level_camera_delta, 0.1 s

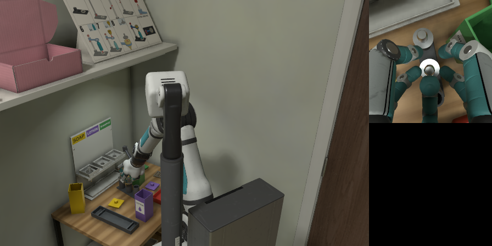R -249 935 1342, -34 84 42, 89 44 -16, 33, tips 0 -30 147, 30 -10 147, 13 18 147, 12 -17 93, -21 -7 147. Camera 1802, 1 43 90, 100 -2 0

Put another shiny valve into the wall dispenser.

R500500500500500500496t500500500i500500500m495494500r500500500l507502500
